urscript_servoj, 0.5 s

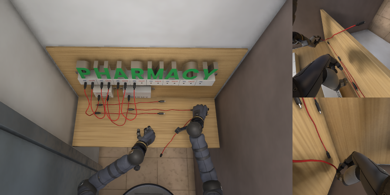R joints 24 15 -17 104 -16 -84 -7, 604 -290 68, 14 -59 -79, 99 15 7, 1, tips 15 34 124, 17 55 126, 6 45 62, -10 43 56, -22 42 51. L joints 23 17 -48 122 0 -79 -45, 507 43 68, 75 36 -56, -25 93 26, 16, tips 15 -25 124, 15 -68 126, 6 -44 74, -10 -41 66, -22 -39 60. Torso joints 702. Base. Camera 190 21 1287, 39 1 -92, 2 -100 0
servoj([0.4260, 0.2536, -0.2974, 1.8078, -0.2794, -1.4586, -0.1143]) # right
rq_move(252) # right
set_thumb([0.015, 0.034, 0.124]) # right
set_index([0.017, 0.055, 0.126]) # right
set_middle([0.006, 0.045, 0.062]) # right
set_ring([-0.010, 0.043, 0.056]) # right
set_little([-0.022, 0.042, 0.051]) # right
servoj([0.3966, 0.2955, -0.8410, 2.1233, -0.0049, -1.3713, -0.7839]) # left
rq_move(212) # left
set_thumb([0.015, -0.025, 0.124]) # left
set_index([0.015, -0.068, 0.126]) # left
set_middle([0.006, -0.044, 0.074]) # left
set_ring([-0.010, -0.041, 0.066]) # left
set_little([-0.022, -0.039, 0.060]) # left
set_torso([0.702])
set_base([0.000, 0.000, 0.0000])

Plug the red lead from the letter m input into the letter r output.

servoj([0.4093, 0.1878, -0.2379, 1.8093, -0.3243, -1.4400, -0.1845]) # right
rq_move(255) # right
set_thumb([0.017, 0.043, 0.121]) # right
set_index([0.018, 0.045, 0.123]) # right
set_ring([-0.011, 0.042, 0.056]) # right
set_little([-0.021, 0.042, 0.051]) # right
servoj([0.3972, 0.2959, -0.8400, 2.1250, -0.0035, -1.3727, -0.7842]) # left
rq_move(211) # left
set_thumb([0.015, -0.024, 0.124]) # left
set_index([0.015, -0.069, 0.126]) # left
set_middle([0.006, -0.043, 0.074]) # left
set_ring([-0.010, -0.041, 0.065]) # left
set_base([0.000, 0.000, -0.0002])
